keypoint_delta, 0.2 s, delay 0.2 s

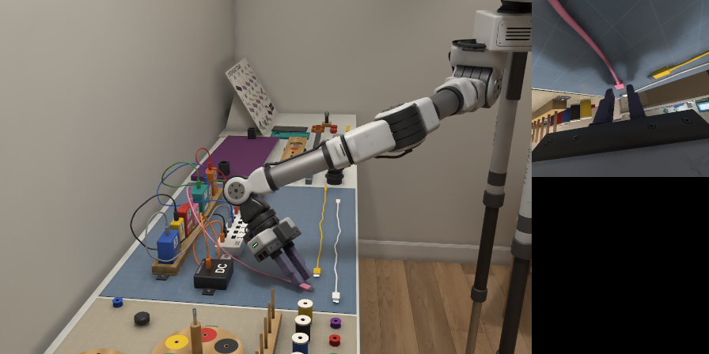R 63 593 1006, 56 71 -43, 61 0 79, 22. Base. Camera 1381, -1 34 94, 100 2 0

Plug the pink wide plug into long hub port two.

R500513500500500500501500500 B500500500
